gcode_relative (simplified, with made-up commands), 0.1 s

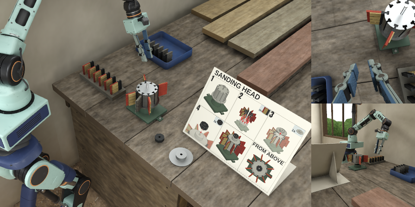R 568 -249 170, -7 -37 -93, -99 17 1, 26. Base. Camera -578 -928 1105, 65 35 -68, 50 -87 3

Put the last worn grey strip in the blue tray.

G91 G1 X-22.8 Y-10.2 Z3.7 A0.2 B0.3 C-8.0 S25.9
